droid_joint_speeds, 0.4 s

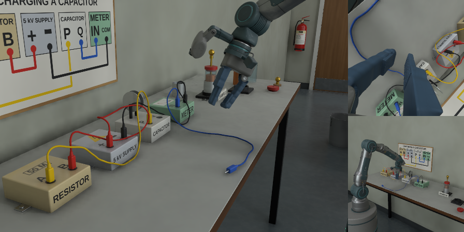R joints -10 12 111 32 48 26, 520 185 981, 15 43 -89, 56 70 43, 23. Torso joints 57. Base. Camera -41 943 1237, 66 -69 -31, -72 -69 1

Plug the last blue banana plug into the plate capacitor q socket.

[-0.05, -0.05, 0.23, 0.38, 0.07, 0.33, 0.75, 0.000, 0.000, 0.000, 0.000]
